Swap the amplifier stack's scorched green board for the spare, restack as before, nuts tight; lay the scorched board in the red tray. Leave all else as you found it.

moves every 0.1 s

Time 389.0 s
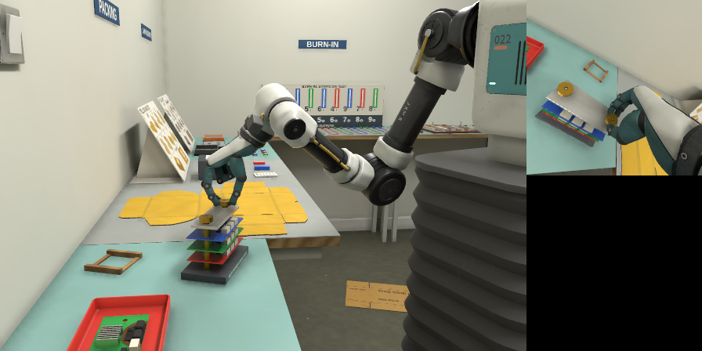C512 R482563480500600500402500521017t513531623i524563625m507564625r490542556l478542551e567557504

Rt499500500i499500500m500501500r500499500
Rt499498500i500502500m500503500r500499500
Rt499496500i500504500m500504500
Rt501488500i500512500m500511500r500500502l500499502
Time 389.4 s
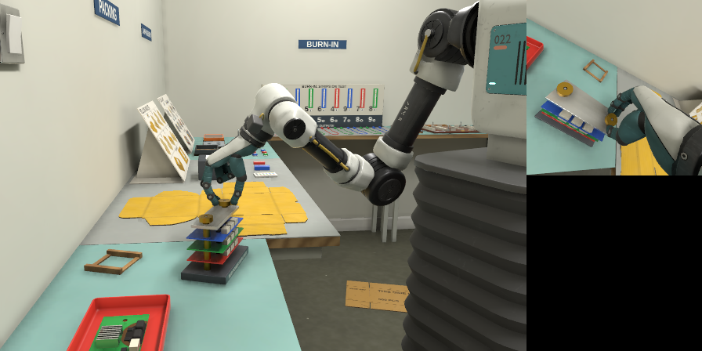C512 R482563481500600500402500521023t512528624i524566625m507567625r490541556l478542551e567557504

Rt502484500i500515500m500512500r500499506l500499503
Rt503489500i499510500r500499505l501497504
Rl501499505
Rr500500502
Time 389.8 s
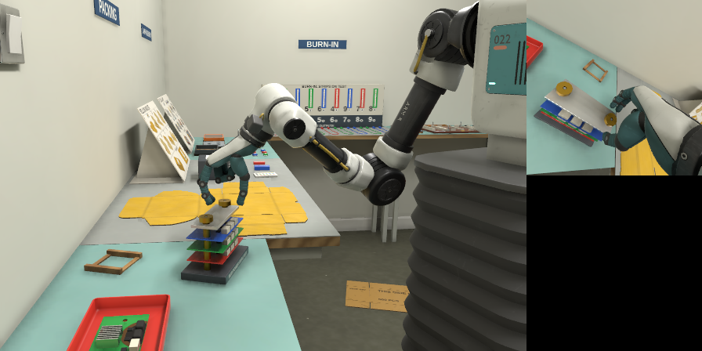C512 R482563481500600500402500521050t514514624i524579625m507579625r490540562l479539556e567557504

Rr500500502l500500503
R501498499r500500502
Rr500500502l500500502
R501492499r500500502
R501483499
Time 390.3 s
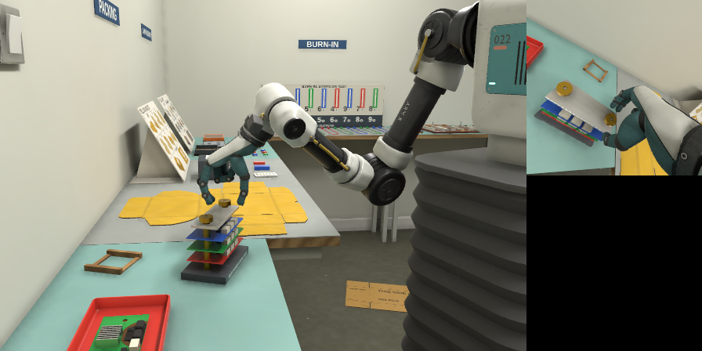C512 R482562481500600500402500521050t515514624i524579625m507579625r490540565l478539559e567557504

R501471499
R500464499
R500463498
R501468499
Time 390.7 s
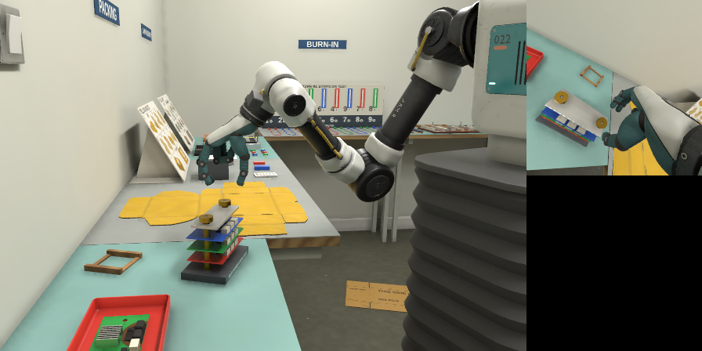C512 R482551481500600500402500521050t515514624i524579625m507579625r490540566l478539560e560554503

R501479499
R501489499
hold
hold
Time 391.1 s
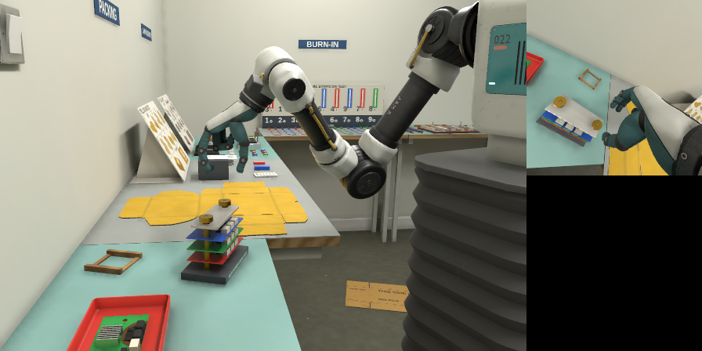C512 R482545481500600500402500521050t515514624i524579625m507579625r490540566l478539560e556553502

hold
hold
hold
hold
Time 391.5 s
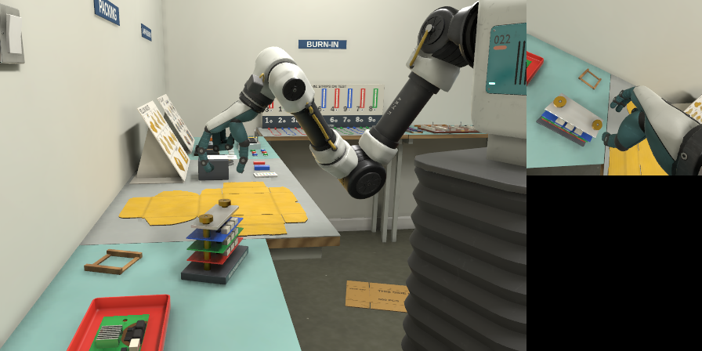C512 R482545481500600500402500521050t515514624i524579625m507579625r490540566l478539560e556553502

hold
hold
hold
hold
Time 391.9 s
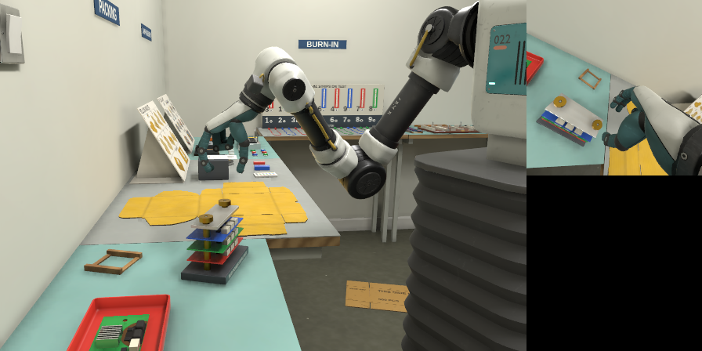C512 R482545481500600500402500521050t515514624i524579625m507579625r490540566l478539560e556553502

done
